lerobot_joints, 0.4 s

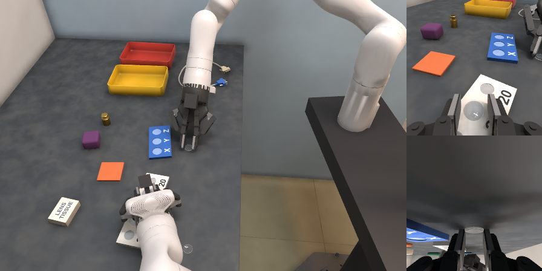R joints -43 64 -57 100 8 28 79, 583 -206 25, 18 69 -70, -97 26 0, 21. L joints -9 70 -36 78 -63 33 131, 687 -34 31, 22 -88 -42, -97 -24 0, 32. Camera 580 444 687, -4 -71 -71, -100 6 -1
{"right_j1.pos": -43.1, "right_j2.pos": 64.1, "right_j3.pos": -56.8, "right_j4.pos": 99.6, "right_j5.pos": 7.8, "right_j6.pos": 28.3, "right_j7.pos": 79.2, "right_grip.pos": 24, "left_j1.pos": -9.1, "left_j2.pos": 70.5, "left_j3.pos": -36.1, "left_j4.pos": 78.1, "left_j5.pos": -62.9, "left_j6.pos": 33.0, "left_j7.pos": 131.0, "left_grip.pos": 37}

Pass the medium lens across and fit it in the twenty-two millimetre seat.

{"right_j1.pos": -43.8, "right_j2.pos": 65.5, "right_j3.pos": -59.5, "right_j4.pos": 95.9, "right_j5.pos": 3.9, "right_j6.pos": 32.9, "right_j7.pos": 76.8, "right_grip.pos": 19, "left_j1.pos": -14.3, "left_j2.pos": 70.0, "left_j3.pos": -41.4, "left_j4.pos": 79.5, "left_j5.pos": -63.9, "left_j6.pos": 35.1, "left_j7.pos": 137.2, "left_grip.pos": 41}
